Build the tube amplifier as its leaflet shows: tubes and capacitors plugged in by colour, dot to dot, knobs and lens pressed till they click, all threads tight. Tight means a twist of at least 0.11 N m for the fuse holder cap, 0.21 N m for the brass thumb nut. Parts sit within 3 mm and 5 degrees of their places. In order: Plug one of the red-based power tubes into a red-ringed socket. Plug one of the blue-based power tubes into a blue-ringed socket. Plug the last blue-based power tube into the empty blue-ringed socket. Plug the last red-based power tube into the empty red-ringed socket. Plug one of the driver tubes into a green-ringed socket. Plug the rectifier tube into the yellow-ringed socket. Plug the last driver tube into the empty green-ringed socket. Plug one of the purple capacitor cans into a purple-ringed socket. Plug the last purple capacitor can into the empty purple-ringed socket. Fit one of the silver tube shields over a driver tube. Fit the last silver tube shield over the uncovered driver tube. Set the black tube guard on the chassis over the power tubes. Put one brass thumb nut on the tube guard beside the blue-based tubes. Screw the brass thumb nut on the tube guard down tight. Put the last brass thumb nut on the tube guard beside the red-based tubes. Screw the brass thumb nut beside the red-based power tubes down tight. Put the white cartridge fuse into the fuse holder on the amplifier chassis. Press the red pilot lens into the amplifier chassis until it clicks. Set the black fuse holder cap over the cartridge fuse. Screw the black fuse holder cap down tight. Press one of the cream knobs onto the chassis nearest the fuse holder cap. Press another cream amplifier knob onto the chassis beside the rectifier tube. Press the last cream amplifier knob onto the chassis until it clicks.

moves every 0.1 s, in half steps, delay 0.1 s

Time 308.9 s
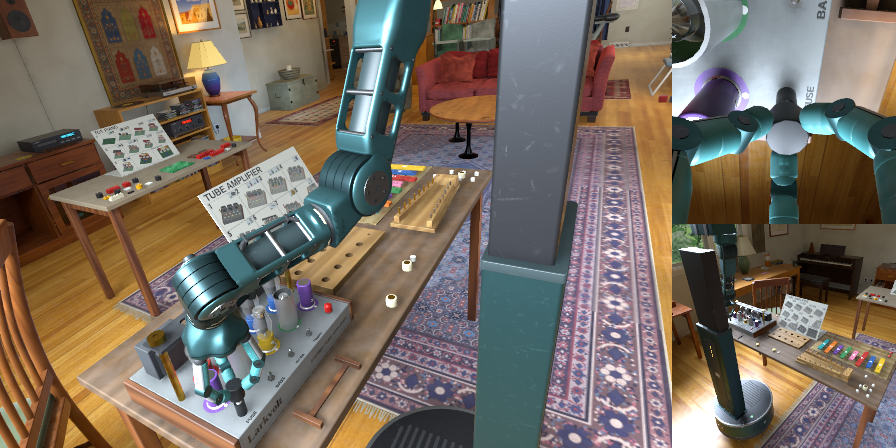C527 R442626365501600501555500416022t500483652i518510652m483510652e500557393

R500512500i480490489m520492490
R500510500i480490488m520492489
R500510500i480490488m520492489
R500512500i480490489m520492490
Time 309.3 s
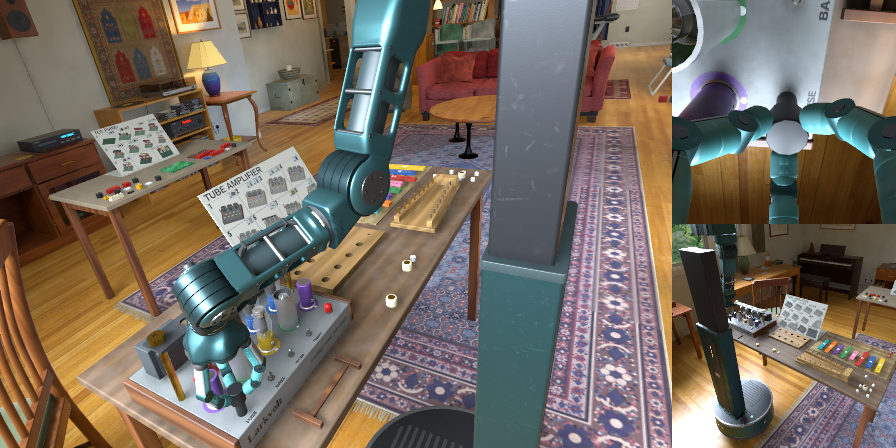C527 R442629365501600501555500416022t500483652i518510651m483510652e499557393

R500512500i480490489m520492489
Ri480490489m520492489
R500500500i480490489m521492489
Ri480490489m521492489
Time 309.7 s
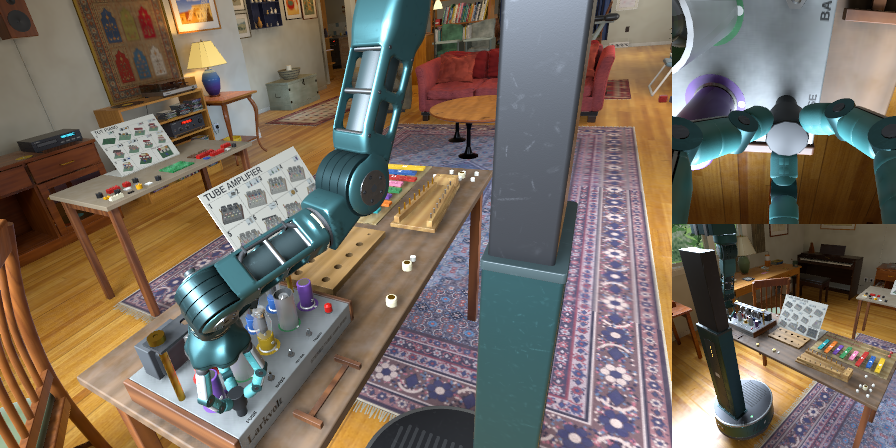C527 R442630364501600501555500416022t500483652i518510651m482510652e499556392

Ri480490489m521492489
Ri480490489m521492489
Ri480490489m521492489
Ri480490489m521492489
Rt500514493i479490488m521491488
R501500503500530500500t500519490i474487484m527488484
